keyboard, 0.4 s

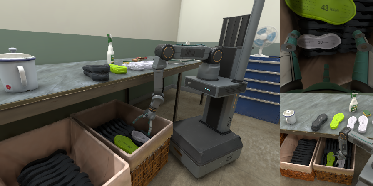R 49 592 928, -35 94 5, -42 -20 88, 142, tips 0 -82 147, 71 41 147, -71 41 147. Camera 979, 1 33 94, 100 -3 0

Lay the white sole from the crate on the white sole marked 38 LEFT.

> d2 f23 w4 l3
